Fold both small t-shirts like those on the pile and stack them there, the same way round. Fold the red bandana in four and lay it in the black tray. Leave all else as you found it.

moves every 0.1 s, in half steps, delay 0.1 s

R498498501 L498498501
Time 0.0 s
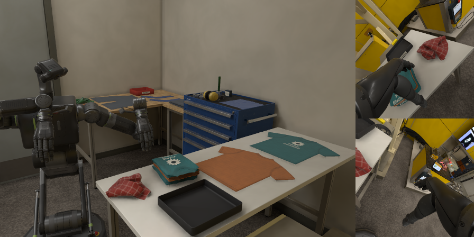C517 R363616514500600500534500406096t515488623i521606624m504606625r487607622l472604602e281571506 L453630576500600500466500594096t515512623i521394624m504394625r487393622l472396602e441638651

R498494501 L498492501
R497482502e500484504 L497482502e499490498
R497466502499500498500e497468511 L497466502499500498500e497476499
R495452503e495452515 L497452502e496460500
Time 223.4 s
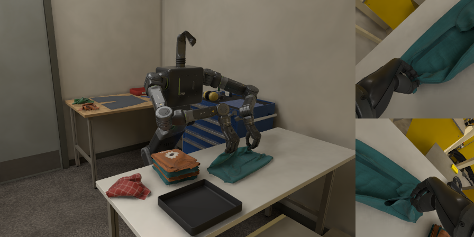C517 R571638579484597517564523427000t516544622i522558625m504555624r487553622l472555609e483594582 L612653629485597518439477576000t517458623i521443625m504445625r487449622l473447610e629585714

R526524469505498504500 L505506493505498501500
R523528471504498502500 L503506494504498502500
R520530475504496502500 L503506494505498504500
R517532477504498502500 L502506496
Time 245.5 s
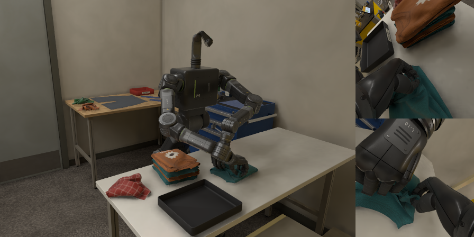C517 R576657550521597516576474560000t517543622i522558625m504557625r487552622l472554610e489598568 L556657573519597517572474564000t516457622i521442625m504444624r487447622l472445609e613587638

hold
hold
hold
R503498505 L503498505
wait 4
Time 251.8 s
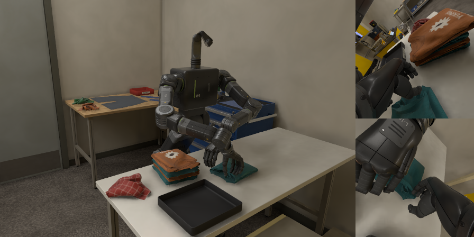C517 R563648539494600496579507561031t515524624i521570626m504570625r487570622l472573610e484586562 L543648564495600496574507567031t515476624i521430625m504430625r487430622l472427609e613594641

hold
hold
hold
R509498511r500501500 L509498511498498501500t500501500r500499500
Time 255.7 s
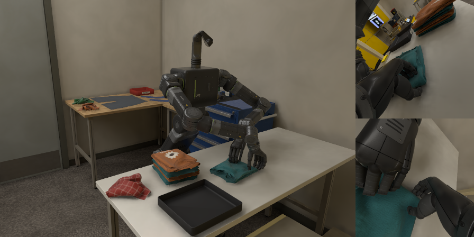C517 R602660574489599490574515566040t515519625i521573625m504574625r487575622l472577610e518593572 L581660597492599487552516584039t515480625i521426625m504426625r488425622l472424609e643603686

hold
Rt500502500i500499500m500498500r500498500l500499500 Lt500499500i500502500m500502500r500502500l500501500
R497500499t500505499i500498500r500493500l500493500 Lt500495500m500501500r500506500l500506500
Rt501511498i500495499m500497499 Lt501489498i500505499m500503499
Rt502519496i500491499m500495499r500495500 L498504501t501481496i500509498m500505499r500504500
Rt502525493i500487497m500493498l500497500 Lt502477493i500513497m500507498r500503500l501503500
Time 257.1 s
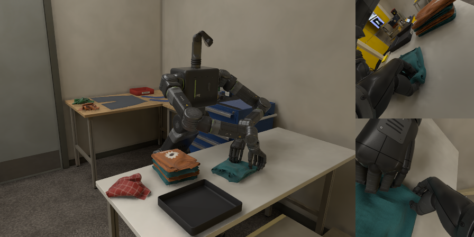C517 R602661574488599490574515566015t516535623i521565625m504565625r487564622l472566610e517593572 L581660597492599486552516584010t516461622i521437625m504435625r488438622l472436609e642603686

R497500499t501515495i500492498m500495499 L498504501t501487495i500510497m500506498r500503500l500503500
R496500500t501517493i500491497m500495498 Lt502485494i500511496m500506498
Rt501516493i500491497m501495498r500499500l500499500 Lt502485494i500512497
Rt501515494i499491497r500498500 Lm501506499r500502500
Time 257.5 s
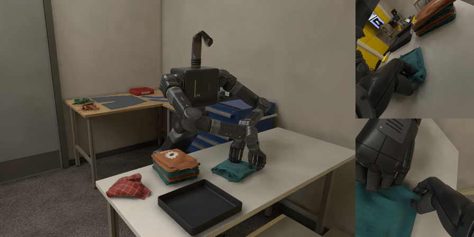C517 R601661573488599490574516566005t516541621i521561624m504562624r487561622l472563610e517593572 L580660597492599486552516584007t515460622i521438624m504438624r488440622l472439609e642603686

L498504501t502484493i499512496l500501500
R498502501t501515493i499491497m500496499l501499500 Lt502483493i499513496m501507498r500503499l500502500
Rt501516493i500490497
R498502501 Lm500506498
Rl500499500 L498506501t502482492m500506498r500502500l500501500
Rr500499500 Li500513495
Rm500495499
Lm500506498
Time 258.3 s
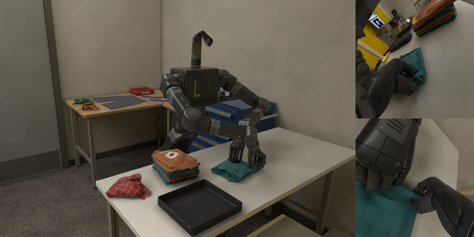C517 R601661573489599490574515566004t516542622i521561625m504561624r487559622l473561610e517593572 L580660596492599486552516584006t515460622i521440625m504439625r487443622l472442609e642603685

Ri500489497
Rr500499500l500499500
Rt501517493
Ri499489496m500495498
Rr500499499
Ri499488496r500498499l500499500
hold
R497496499 L499500503
R497486499t501518492 L498488504
R496472500m500495498 L497476502
R496462500 L496464500502500499500
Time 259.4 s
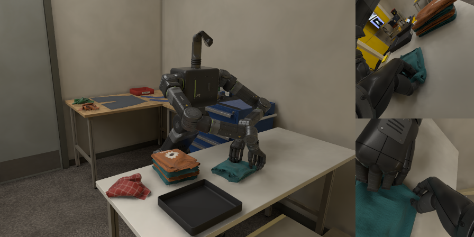C517 R601660573488599490574516566004t516542622i521561625m504561624r487557621l473559610e517592572 L580660596492599486552516584006t515460622i521440625m504440625r487443622l472442609e642603685

R495456499 L495458499
R494456497502500499500 L494456497502500499500
R494454497 L493454495
R495452496501500497500 L493452495502500499500
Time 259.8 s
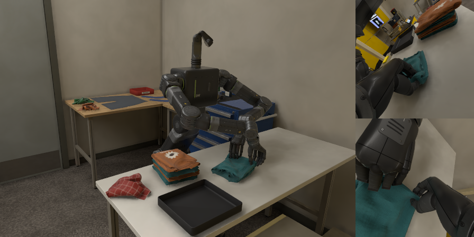C517 R600651573489599490574515566004t516542622i521561625m504560624r487557621l473559610e514588569 L580651596492599487552515584005t516460622i521440625m504440624r487443622l472442609e644599683

R493450495501500497500e489474485 L492450493502502499500e509472479
R488450491503500498500 L489448493503502498500
R484448488503500498500 L485448490503500498500
R480448486502500496500 L480446486503500498500
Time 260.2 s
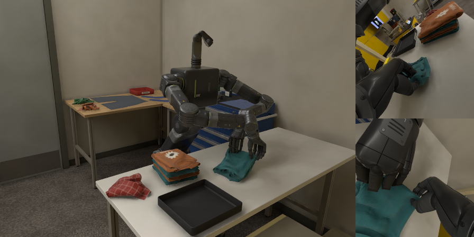C517 R599642571490599492574513566004t516542622i521561625m504560624r487557621l473559610e511584566 L578642594493599489553513584005t516460622i521440625m504440624r487443622l472442609e645594679

R477446483502500496500 L477448483505500497500
R475448480504500495500 L475446480
R474450478 L473450476503500498500
R473452476503500498500 L473452476503500498500t502481492
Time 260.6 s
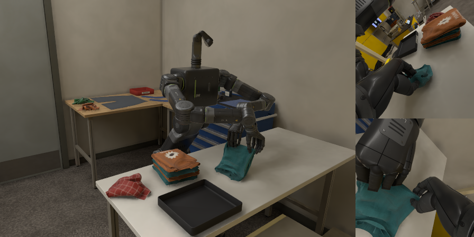C517 R595632567493600494574509566003t516542622i521561625m504560624r487557621l473559610e505581563 L574632591495600492553510584005t516460622i521440625m504440624r487443622l472442609e643590670

R471452477503500498500 L470454476505500497500
R470458476502500496500 L470456476r500502500l500501500
R470462476502500496500 L470460476502500496500i499514495m500506498
R470464476502500496500e472482491 L468464477502500496500
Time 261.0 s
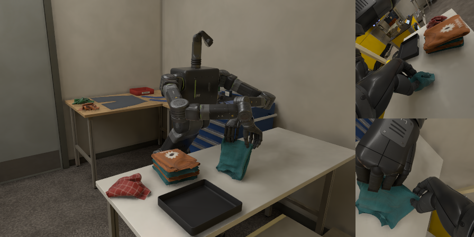C517 R589623562495600496574506567003t516542622i521561625m504560624r487557621l473559610e500578561 L568623586496600495553507585005t516460622i521440625m504440624r487443622l472443609e640586661

R470464476503500498500 L469466474503500498500
R469466474503500498500 L469468474503500498500
R469470474503500498500 L469468474503500498500
R469474474502500496500 L469472474
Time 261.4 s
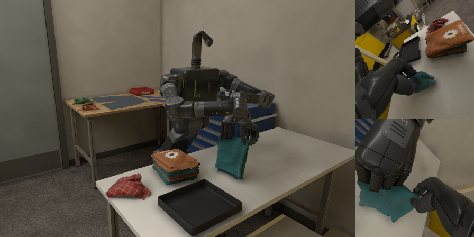C517 R583617557498600498574503567003t516542622i521561625m504560624r487557621l473559610e494575560 L562617580498600497553503585005t515460622i521440625m504441625r487444622l472443609e634581652

R470476476 L470476476502500499500
R471478477501500497500 L471478477502500499500e471480466
R473480481502500499500 L475480480e472476468
R475482480502500499500 L477484481502500499500e475480473
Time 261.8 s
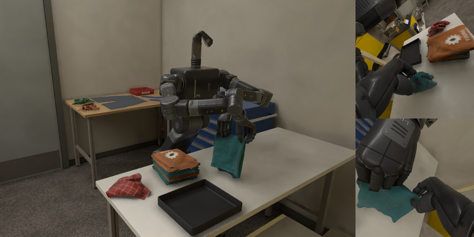C517 R577613552500600499574501567003t516542622i521561625m504560624r487557621l473559610e490574559 L556612575499600499553501585005t515460622i521440625m504441625r487444622l472443609e629577645

R482486485 L480488486502500499500e478488478
R492492493 L490492494e486496487
hold
hold
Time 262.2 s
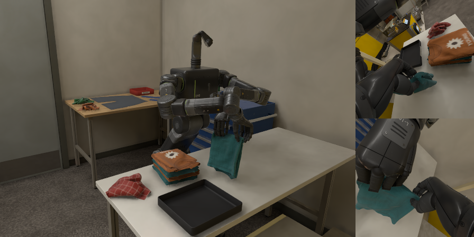C517 R574611549500600500574500567003t516542622i521561625m504560624r487557621l473559610e488573559 L553611572500600500553500585005t515460622i521440625m504441625r487444622l472443609e626576643

hold
hold
R499498503
hold
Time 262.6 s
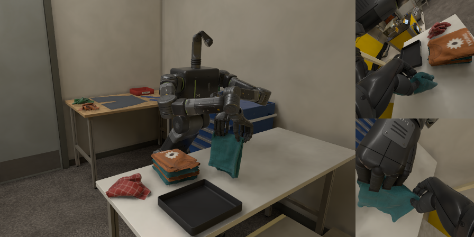C517 R574611549500600500574500567003t516542622i521561625m504560624r487557621l473559610e488573559 L553611572500600500553500585005t515460622i521440625m504441625r487444622l472443609e626576643

hold
hold
hold
hold
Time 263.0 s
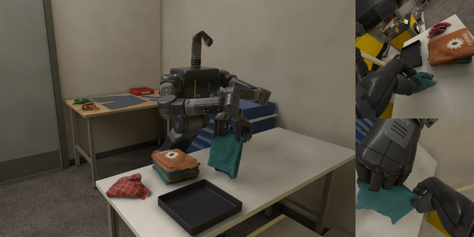C517 R574611549500600500574500567003t516542622i521561625m504560624r487557621l473559610e488573559 L553611572500600500553500585005t515460622i521440625m504441625r487444622l472443609e626576643

hold
hold
hold
hold
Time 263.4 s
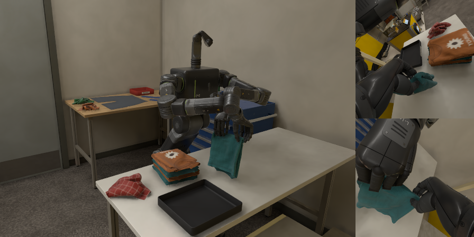C517 R574611549500600500574500567003t516542622i521561625m504560624r487557621l473559610e488573559 L553611572500600500553500585005t515460622i521440625m504441625r487444622l472443609e626576643

hold
hold
hold
hold
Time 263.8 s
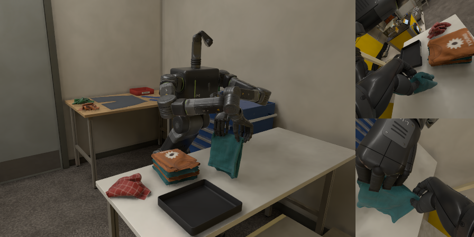C517 R574611549500600500574500567003t516542622i521561625m504560624r487557621l473559610e488573559 L553611572500600500553500585005t515460622i521440625m504441625r487444622l472443609e626576643

hold
hold
hold
hold
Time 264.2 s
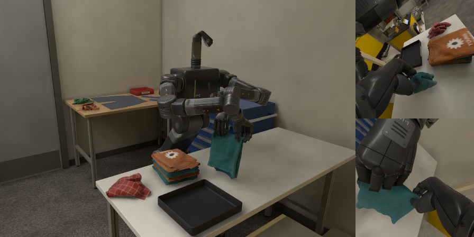C517 R574611549500600500574500567003t516542622i521561625m504560624r487557621l473559610e488573559 L553611572500600500553500585005t515460622i521440625m504441625r487444622l472443609e626576643

hold
hold
hold
hold
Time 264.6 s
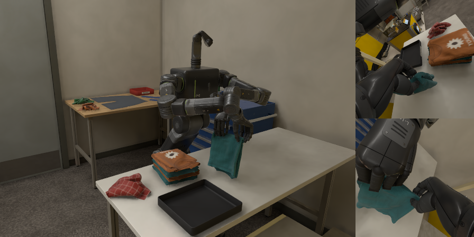C517 R574611549500600500574500567003t516543622i521561625m504560624r487557621l473559610e488573559 L553611572500600500553500585005t515460622i521440625m504441625r487444622l472443609e626576643

R501474502501502497500 L502474503502502499500
R503450501502504496500 L505450504505504497500
R504432502504506495500 L510432506504506495500
R505432504504506495500 L512434509504506495500
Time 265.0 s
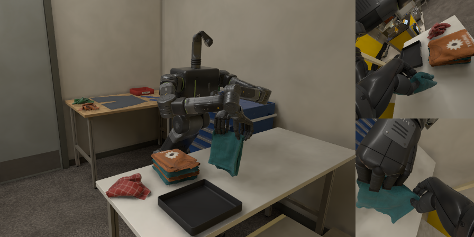C517 R574605549502600501576498565003t516543622i521561625m504560624r487557621l473559610e488570559 L554605572501600502555498584005t515460622i521440625m504441625r487444622l472443609e626571641

R508438507506508494500e502474496 L516438512505506497500
R512446509506508494500 L518444515507508496500
R517458513504508495500 L524458521507508496500
R524466521503508494500 L530466524507508496500
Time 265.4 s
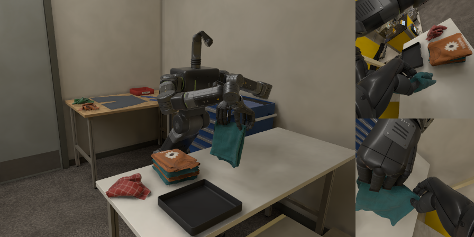C517 R576594550505600505579493561003t516543622i521561625m504560624r487557621l473559610e488566558 L557594574504600506559493581005t516460622i521440625m504441625r487444622l472443609e627565641

R533472529503510494500 L541474534507508496500
R541474536503510494500 L550474543504510495500
R552476546504508495500 L559476551504510495500
R561476555504508495500 L571478559504510495500t502480492
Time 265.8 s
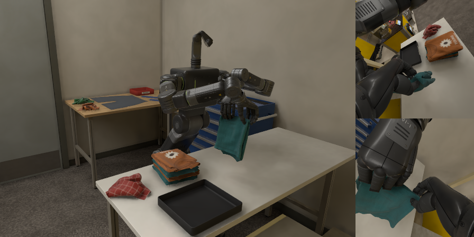C517 R583589555510599507582488556003t516543622i521561625m504560624r487557621l473559610e492566558 L566589581507599509563489577005t516460622i521440625m504441624r487444622l472443609e633563647

R569478560501510495500e541490504 L579480565507510496500e553492557
R575482563501510495500m501494498e544488505 L584482570507510496500e554492566
R581484569503510494500 L588482574505510497500i499514495m501506498r500502499l500501500
R583486572503512494500 L593484578504510495500
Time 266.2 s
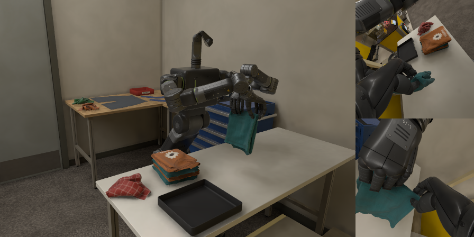C517 R597585567514599508585484550003t516543622i521561625m504560624r487557621l473559610e501564559 L581585594511599512568484572005t516460623i521440625m504441624r487444622l472443609e644562660

R583486572503512494500 L595488577506510494500t502480491i500515495
R583488572503512494500 L593490578506512494500
R578492568503512494500e557490518 L588492574506512494500
R572494565502512492500e552490519 L585494571506512494500t501479491m500506498
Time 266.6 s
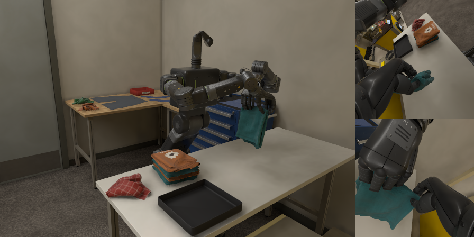C517 R615583581518598509588480543003t516543622i521561625m504560625r487557621l473559610e513563563 L601583609515598513573480566004t517460623i522440625m504442625r487445622l472444609e653563677

R564494560502512492500e548490519 L579496565506512494500
R562496556502514492500 L575496563506514494500r500502500l501501500
R560496553502514492500 L573496559506514494500i498515495
R559496554502514492500 L572496558506514494500
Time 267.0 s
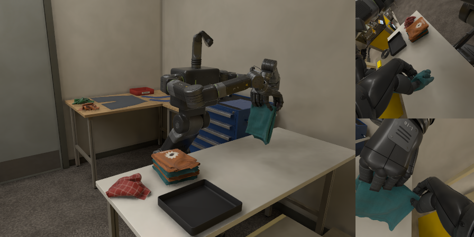C517 R629582593523597509590475535003t516543622i521561625m504561625r487557621l473559610e523561567 L617582622520597515577475558004t517460623i522440625m504442625r487445622l472444609e657563691

R556496553502514492500 L570498557505514493500m500506497
R553496552502514492500 L568498558505514493500t501478490e506494559
R549496550502514492500e544486528 L566496554505512493500i500516494e504492555
R548496548502514492500 L565496553505512493500m501506498e502492552
